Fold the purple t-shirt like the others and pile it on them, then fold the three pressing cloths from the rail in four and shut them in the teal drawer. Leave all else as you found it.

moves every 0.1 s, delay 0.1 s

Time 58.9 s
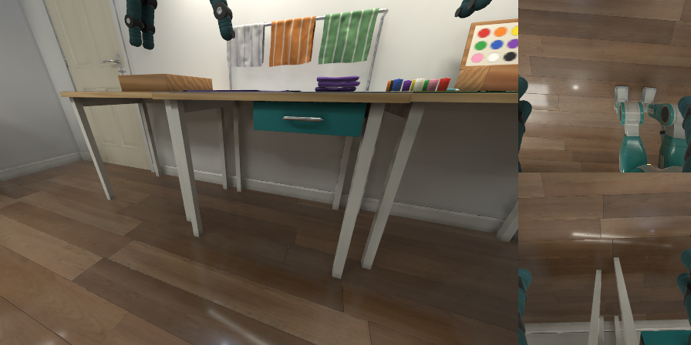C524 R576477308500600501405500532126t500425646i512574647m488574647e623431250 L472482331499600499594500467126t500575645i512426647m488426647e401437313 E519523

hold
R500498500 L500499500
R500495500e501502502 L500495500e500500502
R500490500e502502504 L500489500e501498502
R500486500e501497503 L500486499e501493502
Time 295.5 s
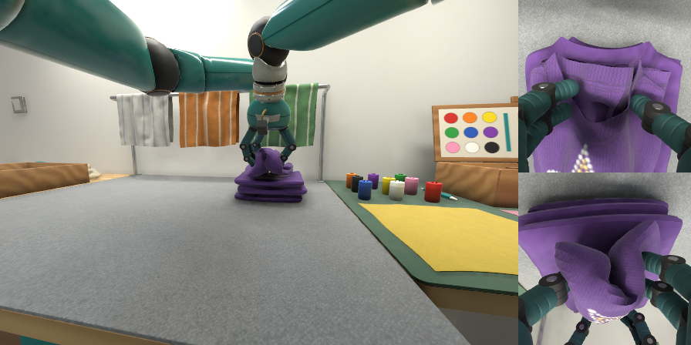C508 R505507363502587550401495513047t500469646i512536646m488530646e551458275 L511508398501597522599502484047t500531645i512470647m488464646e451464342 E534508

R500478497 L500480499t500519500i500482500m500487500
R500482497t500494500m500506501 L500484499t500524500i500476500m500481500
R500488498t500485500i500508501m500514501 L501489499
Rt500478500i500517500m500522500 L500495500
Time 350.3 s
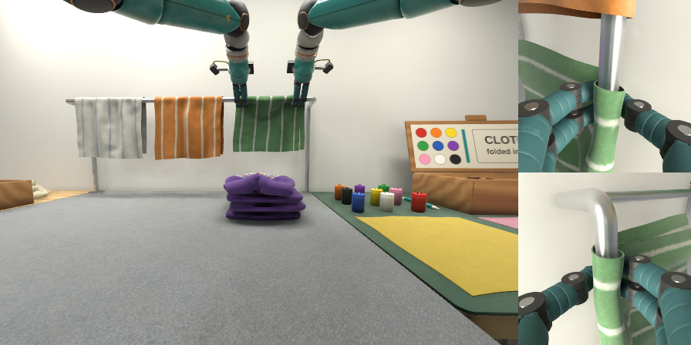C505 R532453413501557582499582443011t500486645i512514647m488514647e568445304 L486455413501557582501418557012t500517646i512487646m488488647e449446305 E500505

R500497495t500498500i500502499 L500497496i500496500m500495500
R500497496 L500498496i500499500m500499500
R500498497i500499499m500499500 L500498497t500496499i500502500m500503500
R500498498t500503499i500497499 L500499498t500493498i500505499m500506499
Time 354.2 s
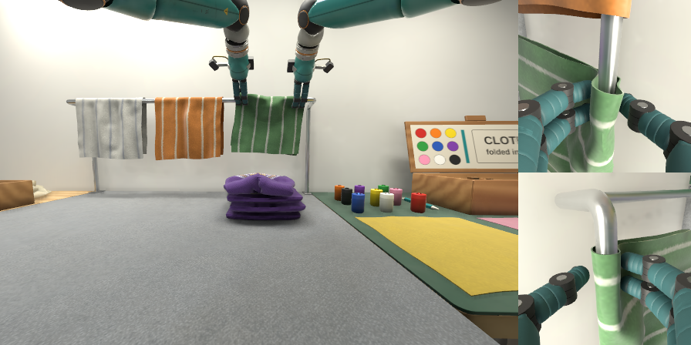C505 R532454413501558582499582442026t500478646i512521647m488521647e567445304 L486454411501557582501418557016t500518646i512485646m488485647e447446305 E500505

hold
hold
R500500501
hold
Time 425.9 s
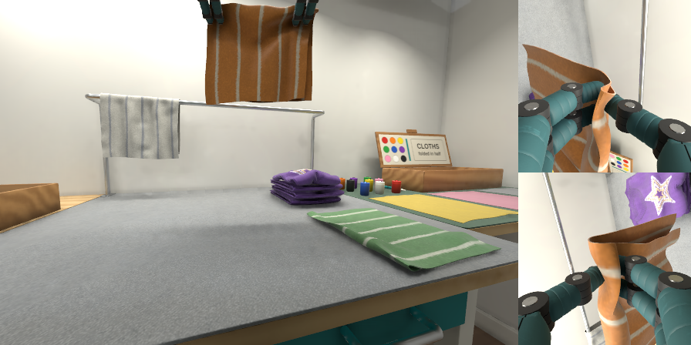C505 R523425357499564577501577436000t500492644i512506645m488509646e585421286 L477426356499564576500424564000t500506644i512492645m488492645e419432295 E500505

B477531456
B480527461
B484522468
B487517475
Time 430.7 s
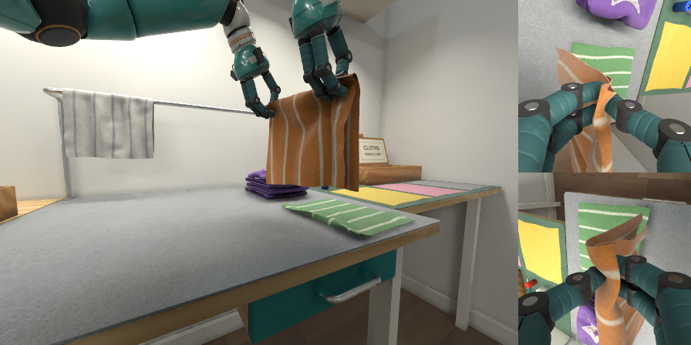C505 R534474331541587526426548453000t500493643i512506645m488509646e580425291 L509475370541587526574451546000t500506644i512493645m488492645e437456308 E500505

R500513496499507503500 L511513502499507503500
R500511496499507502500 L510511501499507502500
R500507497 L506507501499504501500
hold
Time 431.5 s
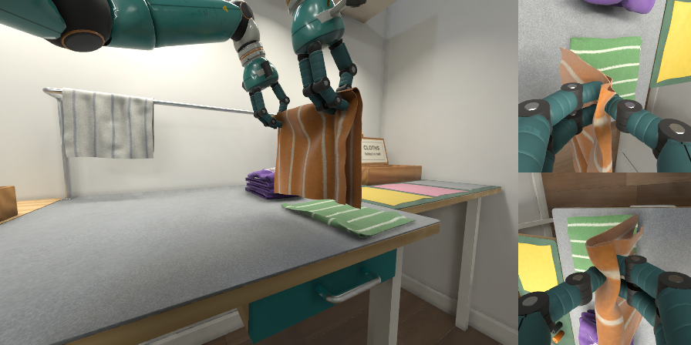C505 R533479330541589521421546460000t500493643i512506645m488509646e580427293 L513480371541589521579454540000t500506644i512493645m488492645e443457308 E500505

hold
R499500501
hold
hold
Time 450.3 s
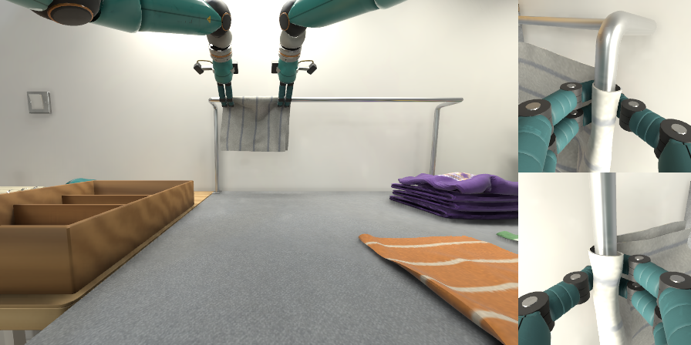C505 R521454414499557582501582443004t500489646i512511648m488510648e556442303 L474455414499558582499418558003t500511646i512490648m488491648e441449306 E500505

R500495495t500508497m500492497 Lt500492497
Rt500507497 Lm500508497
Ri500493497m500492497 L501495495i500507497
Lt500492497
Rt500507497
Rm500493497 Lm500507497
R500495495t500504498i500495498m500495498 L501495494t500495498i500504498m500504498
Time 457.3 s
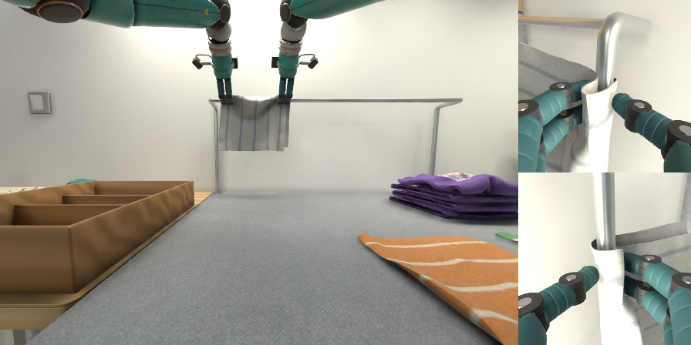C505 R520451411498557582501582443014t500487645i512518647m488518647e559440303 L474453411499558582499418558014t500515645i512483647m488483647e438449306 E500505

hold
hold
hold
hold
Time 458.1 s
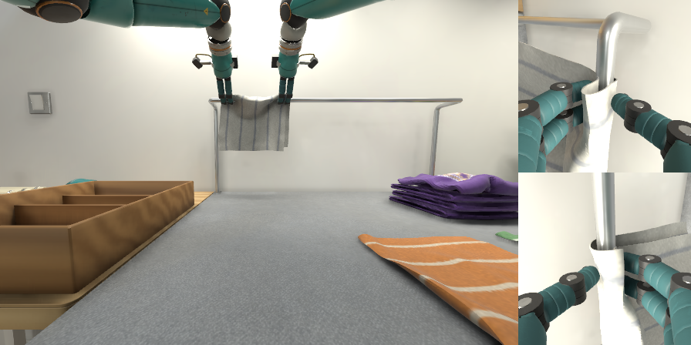C505 R520451411498557582501582443011t500488644i512517647m488516646e560439303 L474452411499558582499418558012t500513645i512484647m488483646e438449306 E500505

Li500507498m500507498
R501501501 L499501501m500507498
R501501501t500502500 L499501501t500497499
R501501501i500494499 L499500501i500505498
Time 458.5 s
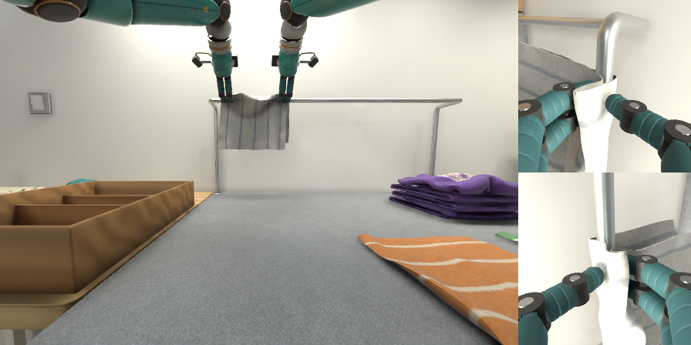C505 R520450410498557582501582443005t500492642i512514646m488514646e561439302 L475452410499558582499418558005t500509643i512487646m488486646e437449306 E500505

R500501501m500495499 L500500500
R500500501t500502500m500495499e499496498 L500500500t500497499
R501500501i500494498m500495498 L500500500
R501500500t500502499m500494498 Li500504499m500504499
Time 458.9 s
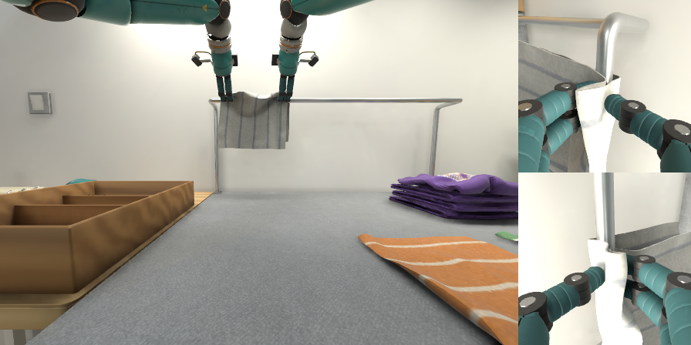C505 R520450410499557582501582443003t500492643i512513646m488512646e561438302 L475451410499558582499418558003t500508643i512488645m488488645e437449306 E500505

Rt500502499i500494498 L500500500t500497499
R500501500 L500500499i500504499
Lm500503499
R500501500 L500500500i500504499m500503499
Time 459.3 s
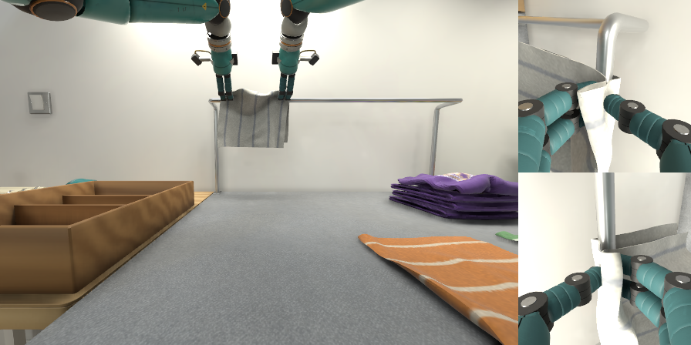C505 R520449409498557582501582443001t500493643i512510645m488510645e561437302 L474451409499558582499418558001t500508643i512489645m488490645e436448306 E500505

L500499500
R500500500 L500499499
Rt500503499
R500500499 L500500500t500497499
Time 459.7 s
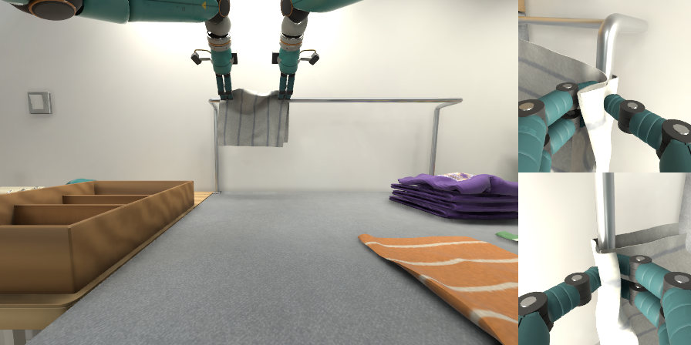C505 R520449409499557582501582443000t500492643i512510645m488510645e561437302 L475451409499558582499418558000t500507643i512489645m488491645e436448306 E500505

L500500500i500504499
R501500499 L500499499
R501499499m500496499
R500499499 L500499499m500503499
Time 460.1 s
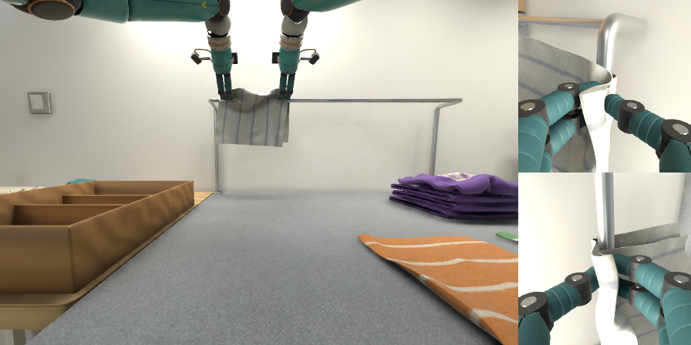C505 R521449408499557582501582443000t500493643i512510645m488510645e562437301 L474451408499558582499418558000t500507643i512490646m488491645e436448306 E500505

L500499499
R500499499
Ri500496499 L500500499
R500499499 L500499499
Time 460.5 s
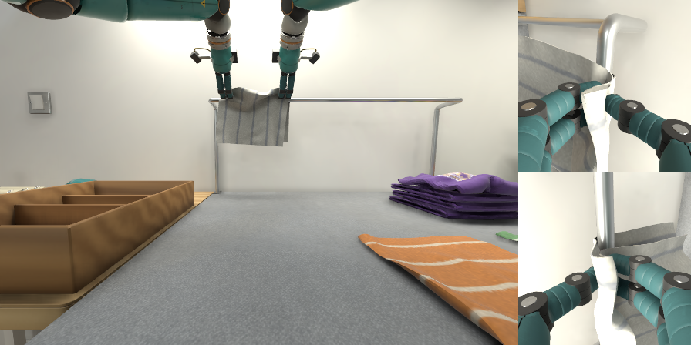C505 R521449408499557582501582443000t500493643i512510645m488509645e563437301 L475450408499558582499418558000t500507643i512490646m488491645e435448306 E500505

L500499498
R500499498 L500499498
R500498497t500504499m500496499 L500499498
R500498497 L500498497
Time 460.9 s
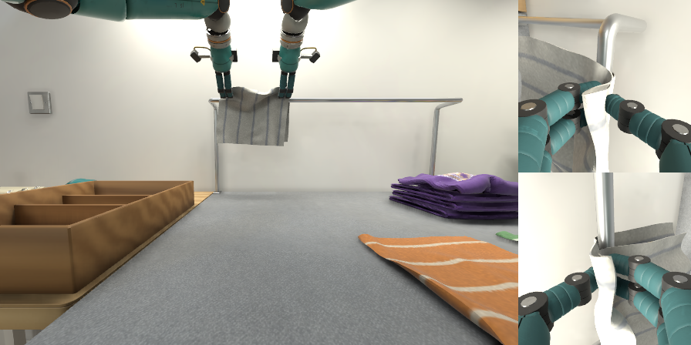C505 R521448407499557582501582443000t500492643i512509645m488509645e563436301 L474450407499558582499418558000t500507643i512490646m488491645e435448305 E500505

R500498497 L500497496
R500497497i500496499 L500497497
R500498498m500495498
R500499499
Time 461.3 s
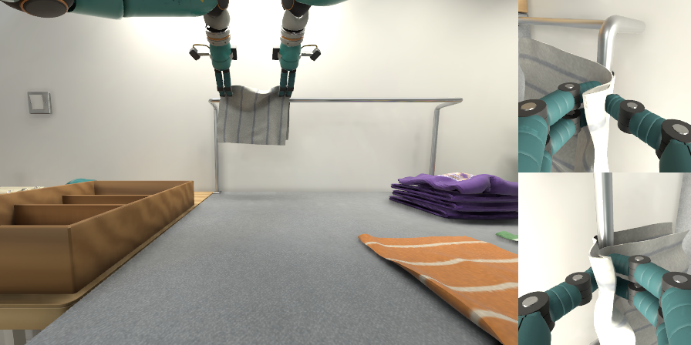C505 R521447406499557582501582443000t500493644i512509646m488510646e564436301 L474449406499558582499418557000t500507643i512490646m488491645e434448305 E500505

Rt500505498
hold
Ri500495498 L500500499
hold
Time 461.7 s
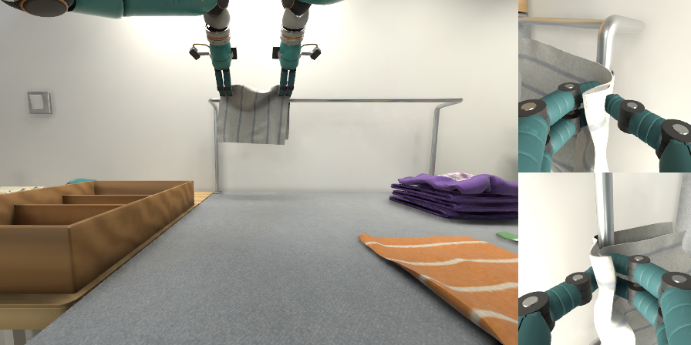C505 R521447406499557582501582443000t500493644i512509646m488509646e564436301 L474449406499558582499418558000t500507643i512490646m488491645e434448305 E500505

hold
R500501500
hold
hold
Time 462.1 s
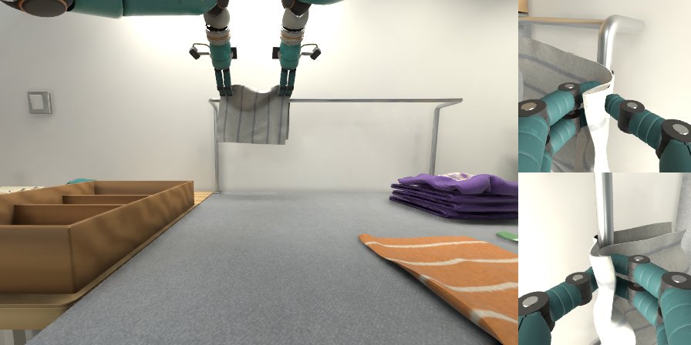C505 R521447406499557582501582443000t500493644i512509646m488509646e564436301 L474449406499558582499418558000t500507643i512490646m488491645e434448305 E500505

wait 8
R500495496t500506498i500494498m500493498 L500495496501500500500t500495498i500505498m500505498
R500490492501500500500t500511495i500490496m500490496 L500491491t500490496i500508496m500508497
R501487489m500489496 L500488488501500500500i500509496m500509497
R501488488501500500500t500512494i500490496m500489495 L500487488501500500500
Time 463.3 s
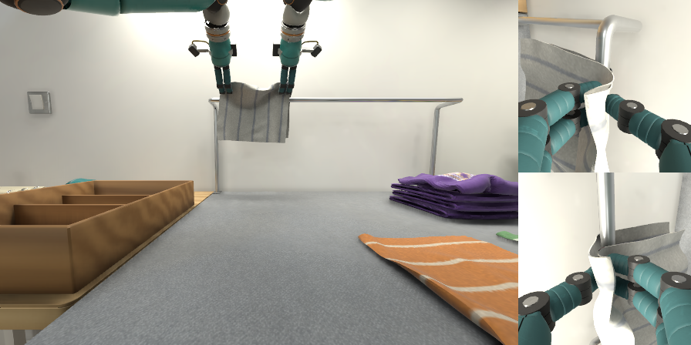C505 R521445404499556583501583444000t500493644i512509646m488509646e567434299 L474446403498557582499418557000t500507643i512490645m488491645e432447305 E500505

R500488488502500500500 L500487488502500500500t500490495
R500487488i500490496m500488495 L500487487i500510496m500510496
R501486486501500500500 L500486485501500500500t500489495
R500486484501500500500 L501485484502500500500
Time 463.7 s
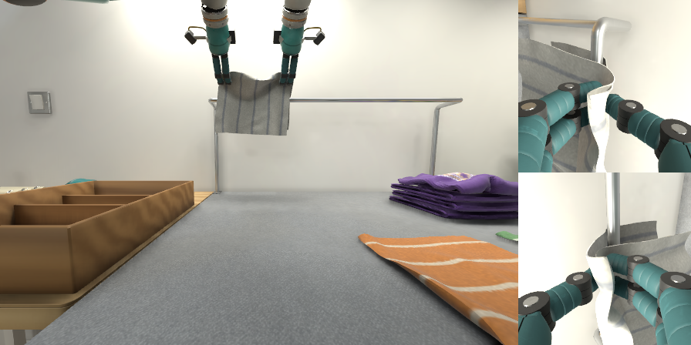C505 R521439399498555584501584445000t500493644i512508646m488509646e571431297 L474441398499555584499416555000t500507643i512490645m488491645e428444303 E500505

R501484483501500500500 L500484483
R500483482501500500500 L500483482
R501481481 L500480480
R501479480e506486489 L500479479
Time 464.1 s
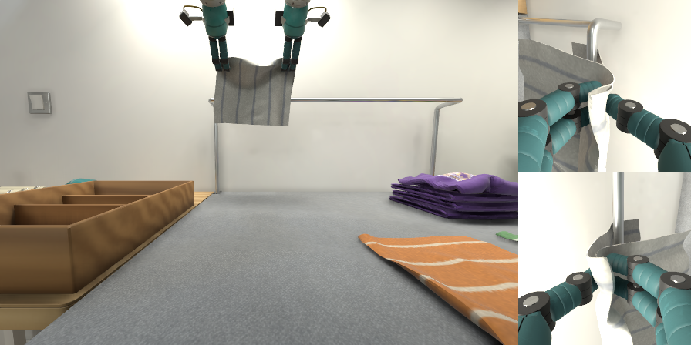C505 R521432391499553585501585447000t500493644i512508646m488509646e574427294 L474433390498553585499415553000t500507643i512490646m488491646e425441301 E500505

R501481478 L500480478
R500483478 L500483478
R500489478 L500488478
R501493477499500500500 L500493477499500500500
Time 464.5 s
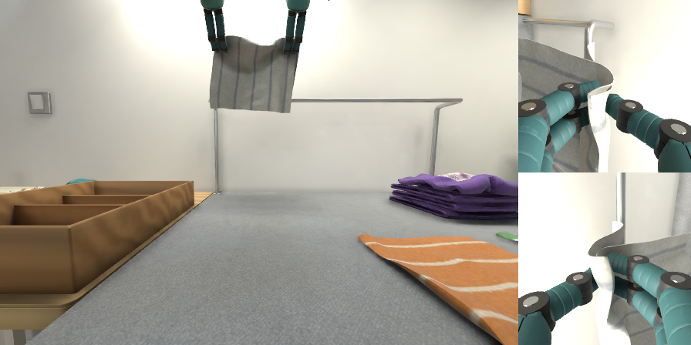C505 R521424382498553585501585447000t500493644i512508646m488509646e578422290 L475425381498553585499415553000t500507643i512490646m488491646e423437299 E500505

R501496477497500500500 L501497477497500500500
R500499477496500500500e506500498 L501499478496500500500
R500501478495500500500e505502500 L501500479496500500500
R501502480495500500500 L500501479495500500500
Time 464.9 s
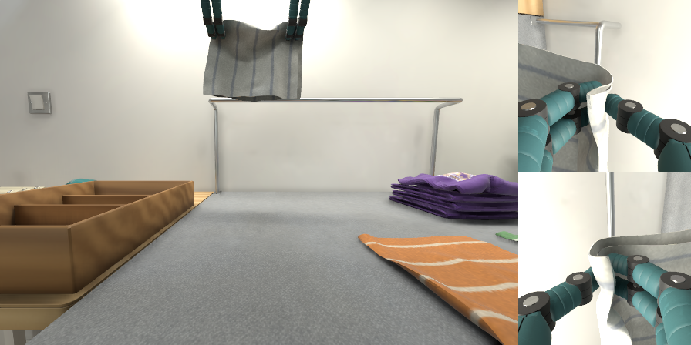C505 R521423371498556583501583444000t500493644i512508646m488509646e581421288 L475424371499556583499417556000t500506643i512490646m488491646e421435298 E500505

R501501481496500499500e504500499 L500502480495500500500
R500501480497500499500e504503501 L500502480496500500500
R500503482497501500500 L500502482497500500500e494494495
R500503483496501500500 L501503483497500500500e492491492
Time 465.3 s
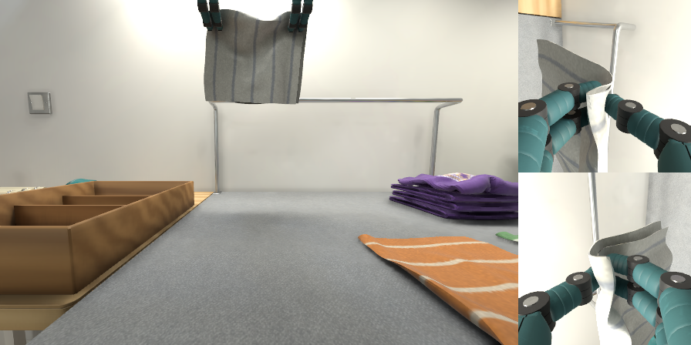C505 R522424363499561579501579439000t500493644i512508646m488509646e583422288 L475425362499561579499421561000t500506643i512490646m488491646e419434296 E500505

R500503483496500500500 L501503483497500500500e492490491
R500504484 L500504484497500500500e492490491
R501502491499500500500 L500503491e495494494
L500501497
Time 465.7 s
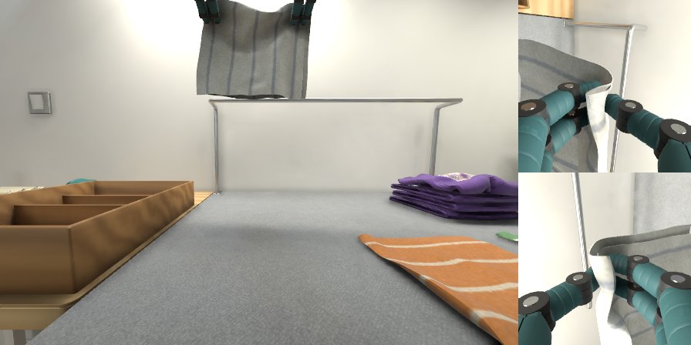C505 R522425356499564577501577436000t500493644i512508646m488509646e585421286 L475426355498564577499423564000t500506643i512490646m488491646e416430293 E500505

R500500500499500500500 L500501500499500500500
R499500500
hold
hold
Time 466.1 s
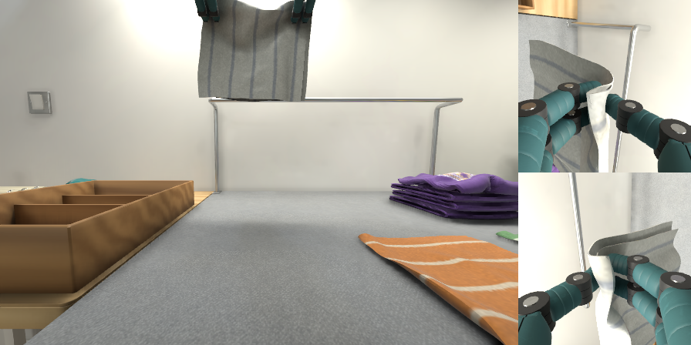C505 R522425355499565576501576435000t500493644i512508646m488509646e585421286 L475426355498564576499424564000t500506643i512490646m488491646e416430293 E500505

L500500501
hold
hold
hold
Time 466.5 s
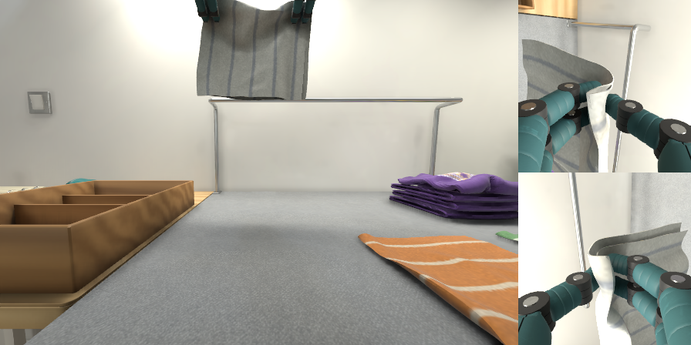C505 R522425356499565576501576435000t500493644i512508646m488509646e585421286 L475426355498565576499424565000t500506643i512490646m488491646e416430293 E500505

hold
hold
hold
hold
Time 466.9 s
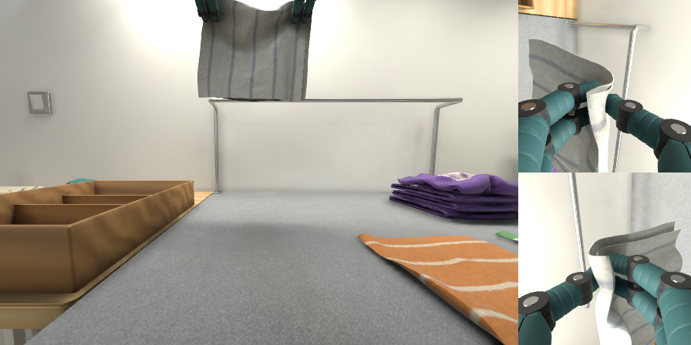C505 R522425356499565576501576435000t500493644i512508646m488509646e585421286 L475426355498565576499424565000t500506643i512490646m488491646e416430293 E500505

hold
hold
hold
hold
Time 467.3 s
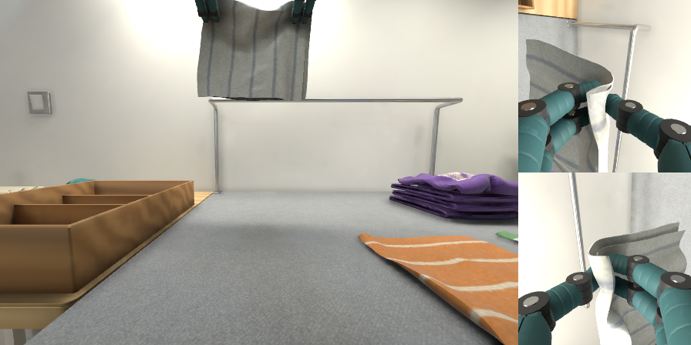C505 R522425356499565576501576435000t500493644i512508646m488509646e585421286 L475426355498565576499424565000t500506643i512490646m488491646e416430293 E500505

hold
hold
B499500499
B496504492
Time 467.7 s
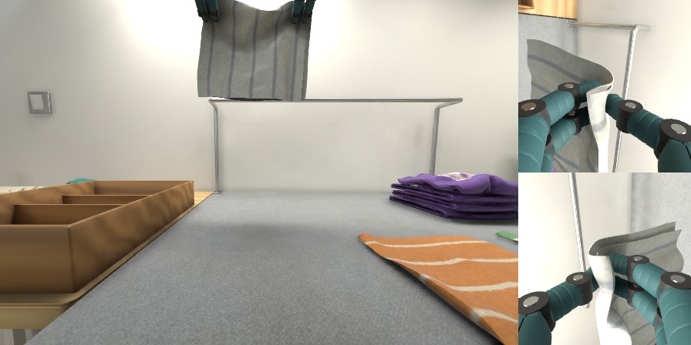C505 R522425356499565576501576435000t500493644i512508646m488509646e585421286 L475426355498565576499424565000t500506643i512490646m488491646e416430293 E500505

B490511480
B483518467
B477524455
B473529446
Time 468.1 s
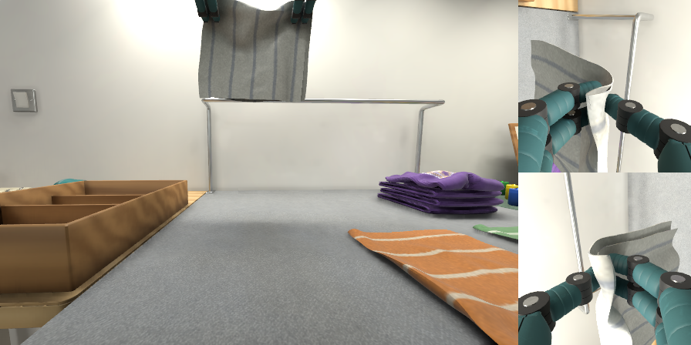C505 R522425356499565576501576435000t500493644i512508646m488509646e585421283 L475426355498565576499424565000t500506643i512490646m488491646e416430293 E500505

L500500499 B470533440
B469536436
B469536436
B470534438
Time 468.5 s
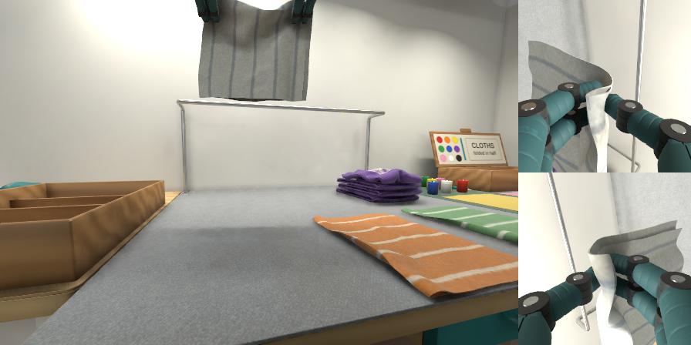C505 R522425356499564576501577436000t500493644i512508646m488509646e585421283 L475426355498565576499424565000t500506643i512490646m488491646e416430293 E500505

B472531443
B476526451
B481520462
B487514474
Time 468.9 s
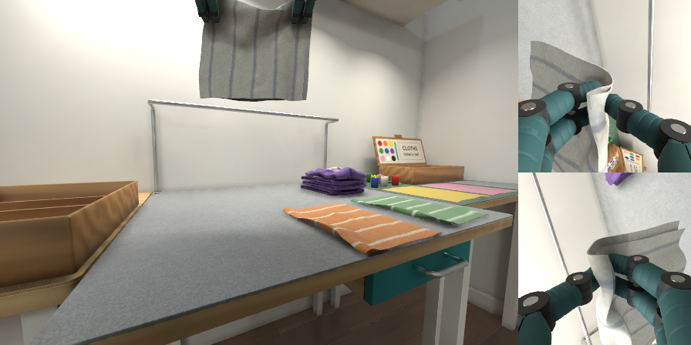C505 R522425355499564577501577436000t500493644i512508646m488509646e585421285 L475426355498564576499424564000t500506643i512490646m488491646e417430293 E500505

B494506488
hold
hold
hold
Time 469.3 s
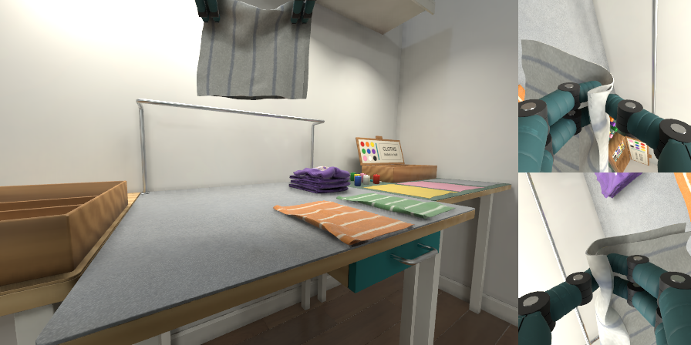C505 R522425356499565576501576435000t500493644i512508646m488509646e585421286 L475426355498564576499424564000t500506643i512490646m488491646e416430293 E500505

hold
Rt500513494
hold
hold
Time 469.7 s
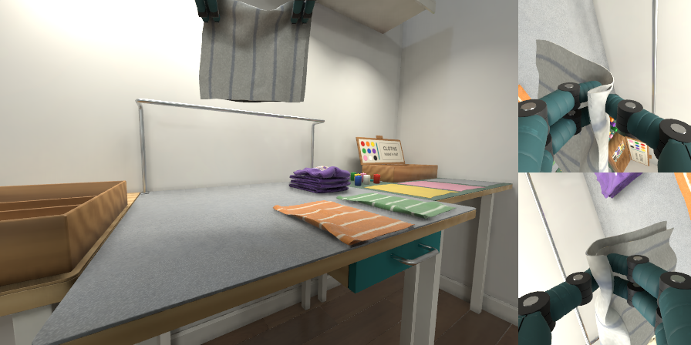C505 R522425356499565576501576435000t500493644i512508646m488509646e585421286 L475426355499564576499424564000t500506643i512490646m488491646e416430293 E500505

hold
hold
hold
hold
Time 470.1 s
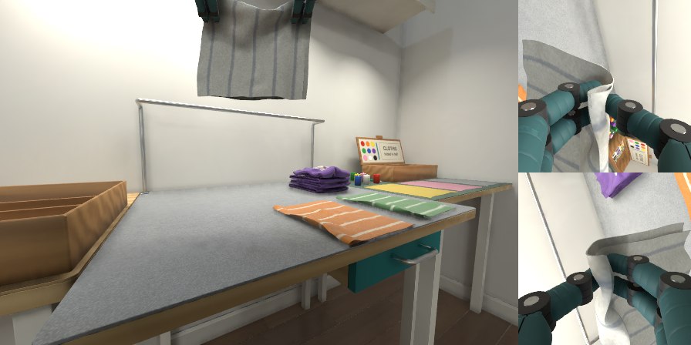C505 R522425356499565576501576435000t500493644i512508646m488509646e585421286 L475426355498565576499424564000t500506643i512490646m488491646e416430293 E500505

hold
hold
hold
hold
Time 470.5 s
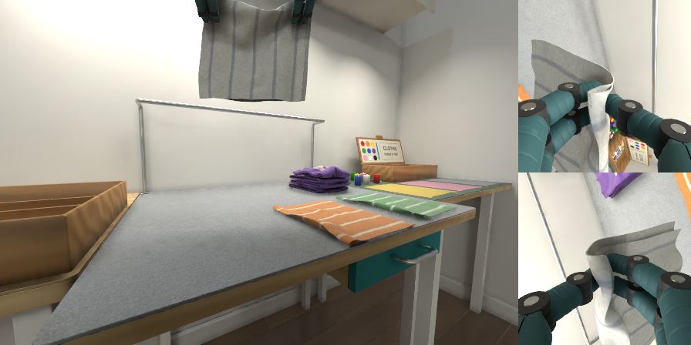C505 R522425356499565576501576435000t500493644i512508646m488509646e585421286 L475426355498565576499424564000t500506643i512490646m488491646e416430293 E500505

R502505497499503500500 L502505502499503500500
R503510494498506500500 L503510504498506500500
R503512493497508500500 L503513505497508500500
R503513492497508500500 L504513505497509500500
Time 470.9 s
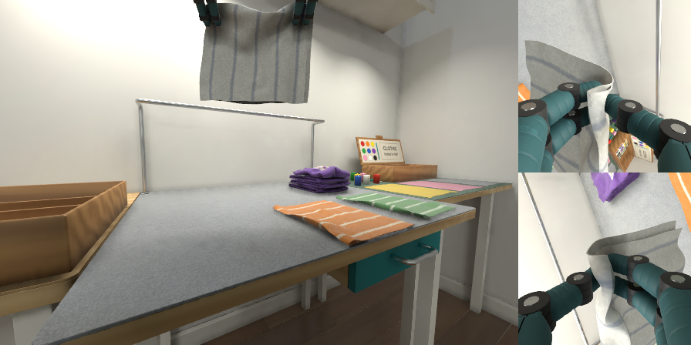C505 R523428354503566575497575434000t500493644i512508646m488509646e584421287 L476429356503566575503425566000t500506643i512490646m488491646e415432294 E500505

R504514491497509501500 L505514505497509500500
R505515491496509501500 L506514505497509500500
R504516490496510500500 L507516506497510501500
R503517490496510500500 L507517507497510501500
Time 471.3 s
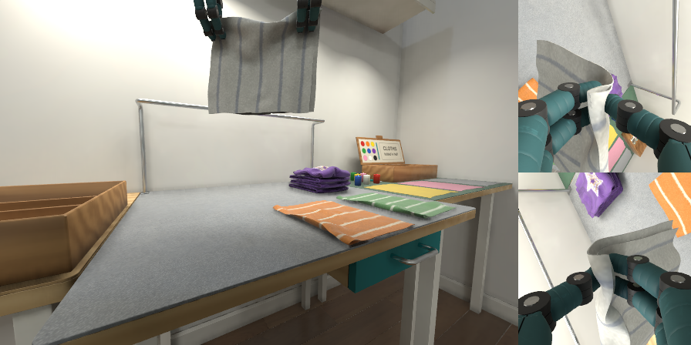C505 R525434350512570571488572431000t500493644i512508646m488509646e583421287 L479436358513570571512428568000t500506643i512490646m488491646e413437295 E500505

R503518489496511501500i500489496 L507518507496511501500
R503519489496512501500 L509519507496512501500
R503521488496513501500i500489495 L510520507496512501500
R503522488495513502500e495500502 L511521507496513502500
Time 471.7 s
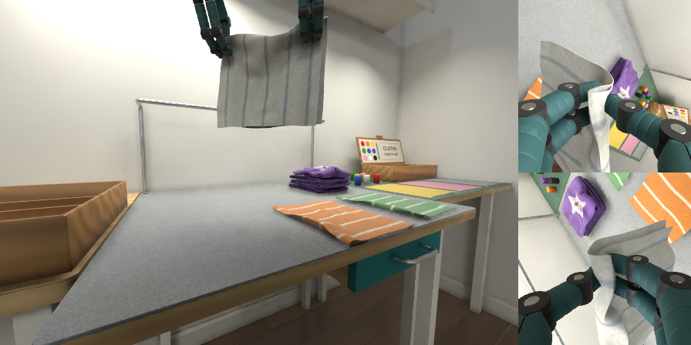C505 R526442345523574564475568431000t500493644i512508646m488509646e581423289 L482444361523574564525432569000t500506643i512490646m488491646e412442298 E500505

R503522488495513502500e496502503 L512522508496514502500
R502521488496513502500e495503504 L513522508496514502500
R502522488496514502500e495500502 L513523507496513502500
R502522489496514503500e495497499 L513522506496513503500
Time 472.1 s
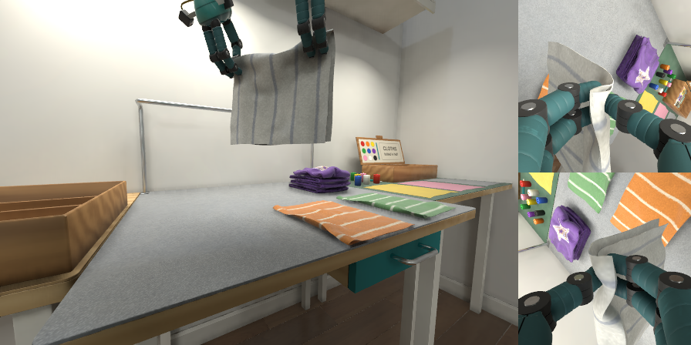C505 R528452339532578553459562433000t500493644i512507646m488508646e579423290 L488453364533578553541438567000t500506643i512490646m488491645e415447300 E500505

R501522489496513503500e496500501 L514522506496513503500
R501522489496513503500e496504504 L514522507496513503500
R500520490496512503500m500489495e496500502 L514521506497513503500
R500520491496512503500e496497499 L514520505497512503500
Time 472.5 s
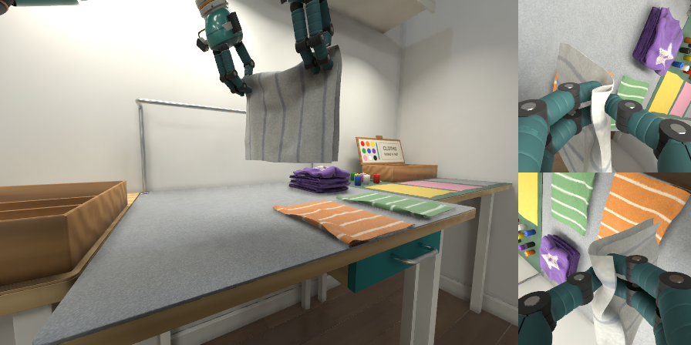C505 R528462334538583542444556440000t500493644i512507646m488508646e578423291 L494463366538583541556444561000t500506643i512490646m488491645e420451304 E500505

R500518492497512503500e496499500 L513518504498511503500
R500518493497511503500e498504503 L512518504498510503500
R499516493497510503500 L512516504498510503500
R499515494498509503500 L512515503498509503500
